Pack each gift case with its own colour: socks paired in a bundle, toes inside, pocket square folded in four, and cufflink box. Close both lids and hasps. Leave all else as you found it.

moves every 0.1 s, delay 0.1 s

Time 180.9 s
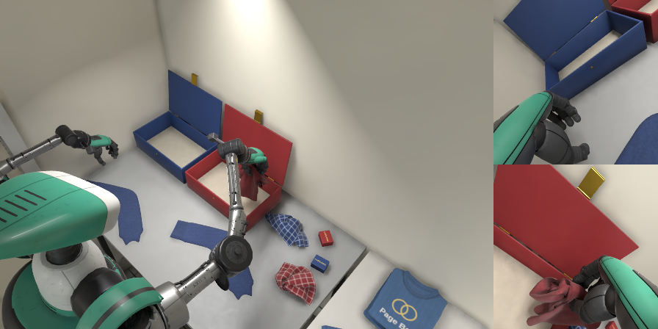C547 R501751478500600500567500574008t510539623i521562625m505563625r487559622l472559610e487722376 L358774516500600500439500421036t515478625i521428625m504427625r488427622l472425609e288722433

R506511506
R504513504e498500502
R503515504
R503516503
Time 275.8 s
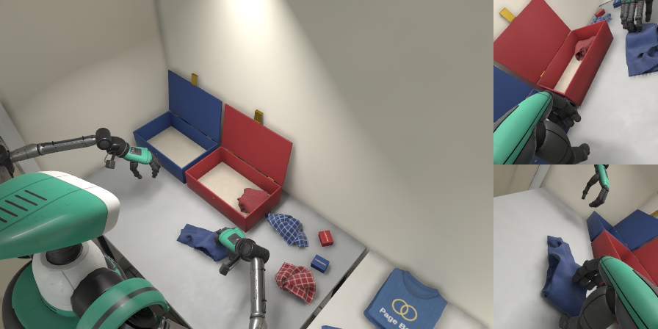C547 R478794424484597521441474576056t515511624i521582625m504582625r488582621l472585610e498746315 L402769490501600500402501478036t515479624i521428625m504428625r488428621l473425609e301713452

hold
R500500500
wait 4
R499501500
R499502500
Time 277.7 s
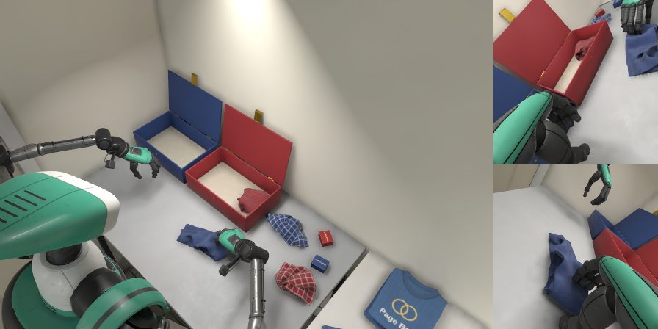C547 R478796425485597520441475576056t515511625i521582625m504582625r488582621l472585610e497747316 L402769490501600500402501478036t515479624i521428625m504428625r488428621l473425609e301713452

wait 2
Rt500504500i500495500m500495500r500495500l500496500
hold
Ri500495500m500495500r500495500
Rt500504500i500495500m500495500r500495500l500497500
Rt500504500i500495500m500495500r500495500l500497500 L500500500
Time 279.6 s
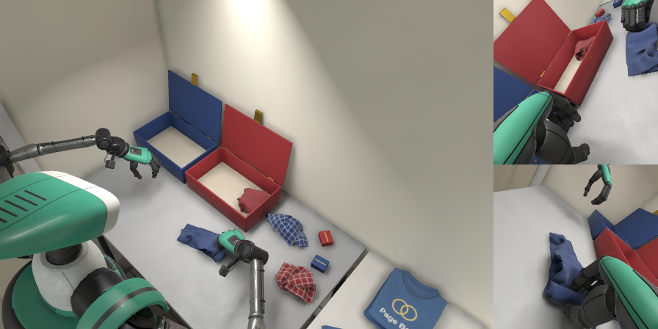C547 R478797425485597521441474576013t515530625i521558626m504559626r488558622l472566610e497748316 L402769490501600500402501478036t515479624i521428625m504428626r488428621l473425609e301713452

Rt500507499i500491498m500494499r500495500l500494500
R500502500t500507499i500491497m500494499r500495500l500494500
Rt500503500i499496499m500494500r500495500l501494500
Rm500494499r500494500l501494500
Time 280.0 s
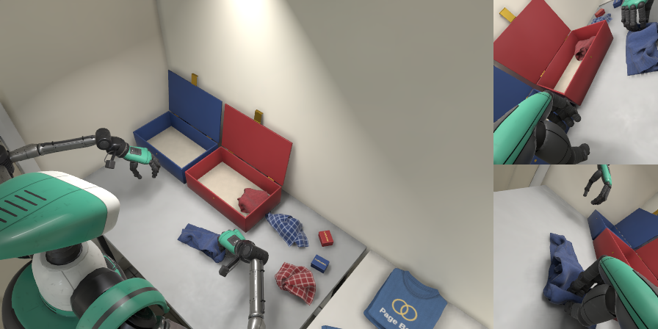C547 R478797425484597521441474576006t515532625i522553626m504554626r488553622l472558610e497748316 L402769490501600500402501478036t515479624i521428625m504428625r488428621l473425609e301713452

R500503499t501506499i499496499m500498499l500493499
Rt502518495i499490497m500495497
Rt503529490i499485494m501492496
Rt504535485i498481492m501490495r500499499
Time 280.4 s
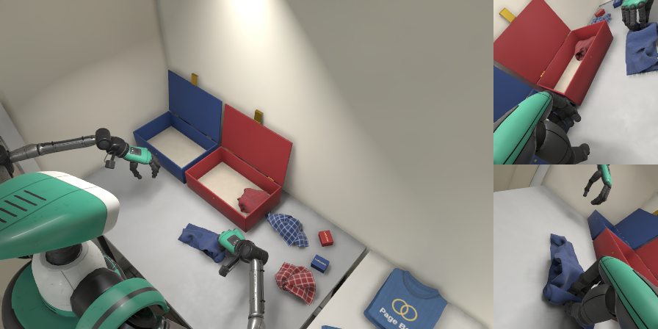C547 R478797425485597521441474576005t515532626i521552626m504552626r488548623l472550609e497748316 L402769490501600500402501478036t515479624i521428625m504428625r488428621l473425609e301713452

hold
hold
hold
R500503500t504534485m501489495
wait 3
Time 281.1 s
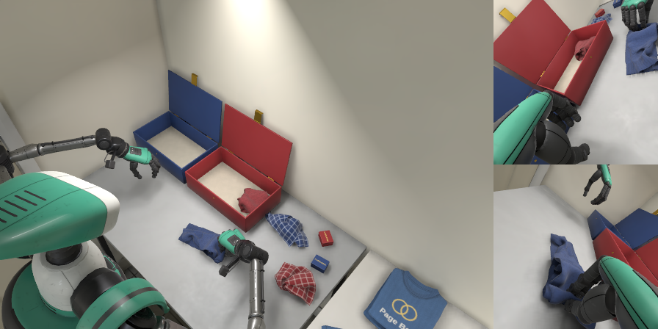C547 R478797426485597521441474576002t515534625i523551626m505552626r487549622l472549609e497748316 L402769490501600500402501478036t515479624i521428625m504428625r488428621l473425609e301713452

R499503500
hold
hold
hold
R499503500
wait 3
R499503500
hold
hold
R499502500
hold
hold
R499499500498500500500
R499495501497499499500
R498491502496498498500
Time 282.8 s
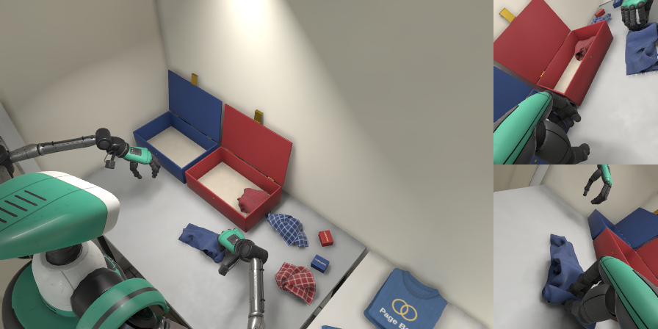C547 R478797426485597520441475577002t515534625i523551626m505552626r487549622l472549609e497748317 L402769490501600500402501478036t515479624i521428625m504428625r488428621l473425609e301713452

R498488502496497497500
R498486503495497496500
R498485503495497495500i496482492
R497486503494497495500
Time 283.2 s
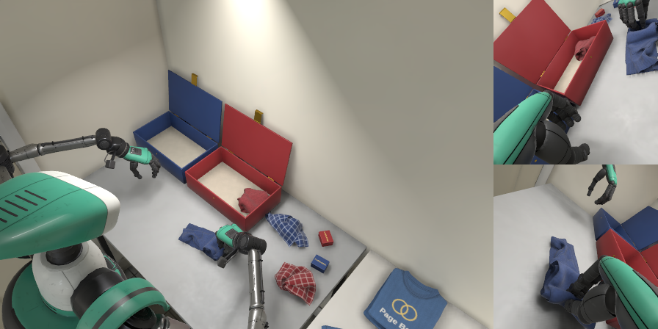C547 R477792426489598513437483576002t515534625i523551626m505552626r487549622l472549609e499746320 L402769490501600500402501478036t515479624i521428625m504428625r488428621l473425609e301713452

R496487503494496495500
R495487504494496495500
R494488505494496495500
R493490505495496495500
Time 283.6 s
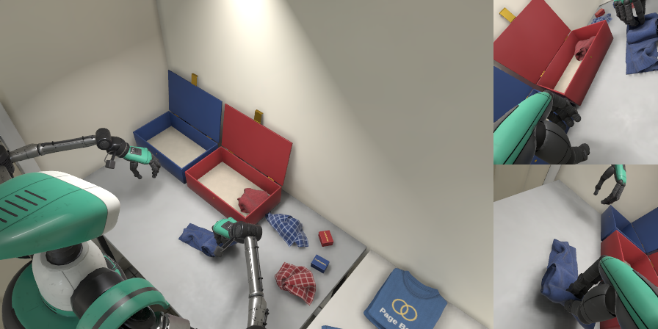C547 R476787428495600505432493573002t516534626i523550626m505552626r487548622l472549609e500744326 L402769490501600500402501478036t515479624i521428625m504428625r488428621l473425609e301713452

R494491505495496495500
R494492504496496495500
R494494504496497496500
R494496503497497497500
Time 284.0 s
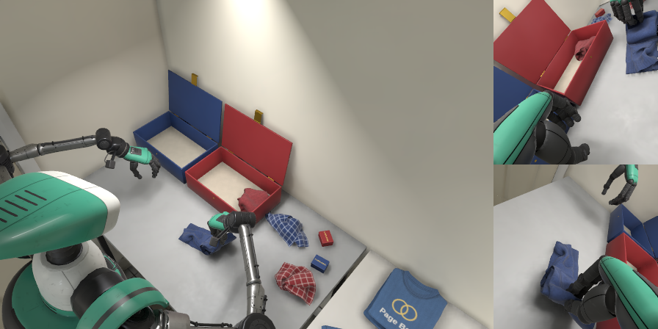C547 R473784429502600498428503570002t516534626i523550626m505552626r487548622l472549609e501742333 L402769490501600500402501478036t515479624i521428625m504428625r488428621l473425609e301713452

R496497502497498497500
R497498502
hold
hold
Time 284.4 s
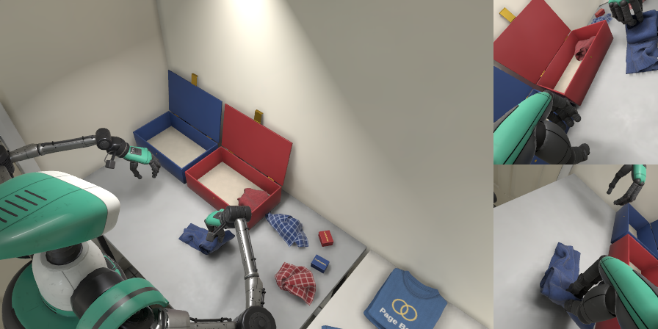C547 R472783430505600495427507568002t516534626i523550626m505552626r487548622l472549609e501741337 L402769490501600500402501478036t515479624i521428625m504428625r488428621l473425609e301713452

hold
R498498500500499499500
R497497501499498498500
R495496502498498498500
R494495503497498497500
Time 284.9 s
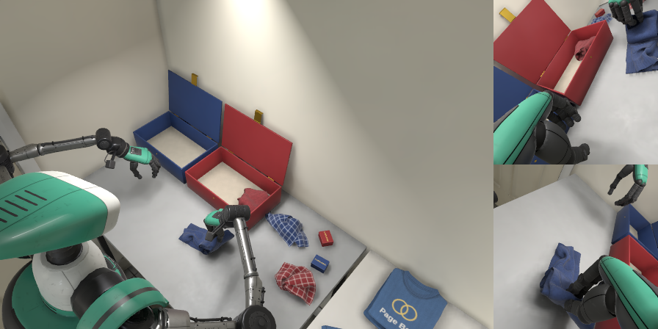C547 R471782430506600494426508567002t516534626i523550626m505551626r487548622l472549609e501740337 L402769490501600500402501478036t515479624i521428625m504428625r488428621l473425609e301713452

R493495503497497496500
R492495504497496496500
R491495504497496496500
R490494504496497495500
